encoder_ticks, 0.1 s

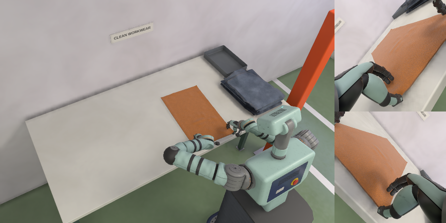R joints 31 24 -30 126 45 -119 84, 466 -115 26, 9 0 -100, 100 3 9, 37, tips 13 14 104, 18 64 105, 3 64 105. L joints 86 61 -95 126 49 -75 117, 479 129 25, 8 -2 -100, -98 18 -9, 36, tips 13 -15 105, 18 -63 105, 3 -64 105. Torso joints 210. Base. Camera -354 871 1554, 57 -34 -75, -49 -87 3
2398,2320,1703,3476,2558,690,2999,37,13,14,104,18,64,105,3,64,105,3024,2741,963,3476,2609,1199,3378,36,13,-15,105,18,-63,105,3,-64,105,210,0,0,2048

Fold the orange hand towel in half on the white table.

2392,2327,1691,3463,2538,721,2992,37,13,14,104,18,64,105,3,64,105,3008,2732,961,3466,2590,1200,3382,36,13,-15,105,18,-63,105,3,-64,105,210,0,0,2048
